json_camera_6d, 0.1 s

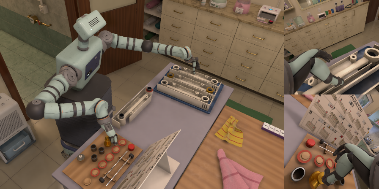R -160 243 1242, -3 72 69, 51 61 -61, 31, tips 12 9 91, 13 69 92, 5 36 62. L 395 -176 1700, 28 87 41, -50 50 -71, 66, tips 13 0 104, 18 -79 105, 3 -79 105. Base. Camera 1968, 4 -72 -69
{"right": {"position": [-0.160, 0.243, 1.242], "rotation": [0.860, -0.333, 0.386, 0.509, 0.609, -0.609], "gripper": 0.031, "thumb": [0.012, 0.009, 0.091], "index": [0.013, 0.069, 0.092], "middle": [0.005, 0.036, 0.062]}, "left": {"position": [0.395, -0.176, 1.700], "rotation": [0.818, 0.005, -0.575, -0.500, 0.501, -0.706], "gripper": 0.066, "thumb": [0.013, 0.000, 0.104], "index": [0.018, -0.079, 0.105], "middle": [0.003, -0.079, 0.105]}, "base": [0.000, 0.000, 0.000]}

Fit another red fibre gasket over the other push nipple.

{"right": {"position": [-0.183, 0.274, 1.208], "rotation": [0.916, -0.256, 0.310, 0.400, 0.645, -0.651], "gripper": 0.031, "thumb": [0.012, 0.010, 0.091], "index": [0.013, 0.068, 0.092], "middle": [0.005, 0.036, 0.061]}, "left": {"position": [0.395, -0.176, 1.700], "rotation": [0.818, 0.005, -0.576, -0.500, 0.501, -0.706], "gripper": 0.066, "thumb": [0.013, 0.000, 0.104], "index": [0.018, -0.078, 0.106], "middle": [0.004, -0.078, 0.105]}, "base": [0.000, 0.000, 0.000]}
